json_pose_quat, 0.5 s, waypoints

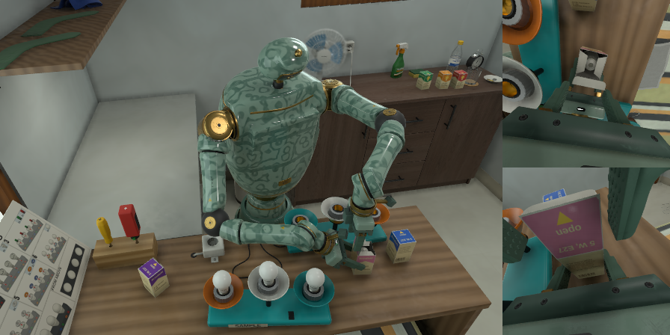R 568 12 49, 41 74 -53, 88 -48 0, 54. L 556 -9 145, -1 0 -100, 88 -48 0, 62. Base. Camera 1027 -581 949, -71 35 -61, 47 88 -3
{"right": {"position": [0.568, 0.012, 0.049], "rotation": [0.248, -0.752, -0.446, -0.416], "gripper": 0.054}, "left": {"position": [0.556, -0.009, 0.145], "rotation": [0.001, -0.861, -0.509, 0.003], "gripper": 0.062}, "base": [0.000, 0.000, 0.000]}

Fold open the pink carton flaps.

{"right": {"position": [0.568, 0.013, 0.049], "rotation": [0.247, -0.753, -0.447, -0.416], "gripper": 0.051}, "left": {"position": [0.570, 0.018, 0.172], "rotation": [-0.013, -0.965, -0.259, -0.046], "gripper": 0.049}, "base": [0.000, 0.000, -0.001]}
